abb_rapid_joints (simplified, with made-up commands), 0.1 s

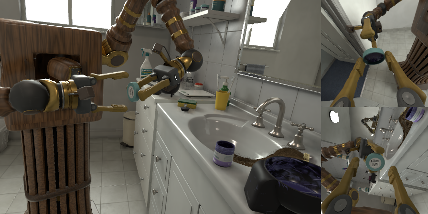R joints 62 30 110 108 128 21 -149, 419 107 163, 0 100 1, 0 1 -100, 76. L joints 144 1 -18 112 69 -83 28, 420 156 162, 0 -90 -45, -100 0 0, 53. Torso joints 330. Camera 922 -125 285, -78 56 -27, 56 82 9
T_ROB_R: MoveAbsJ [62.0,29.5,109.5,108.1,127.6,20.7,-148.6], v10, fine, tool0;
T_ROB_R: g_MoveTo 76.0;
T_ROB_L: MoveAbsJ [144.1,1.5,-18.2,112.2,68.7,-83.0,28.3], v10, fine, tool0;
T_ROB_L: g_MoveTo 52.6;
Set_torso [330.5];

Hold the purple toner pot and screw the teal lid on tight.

T_ROB_R: MoveAbsJ [63.1,26.0,107.8,106.0,126.2,18.8,-147.6], v150, fine, tool0;
T_ROB_L: g_MoveTo 46.0;
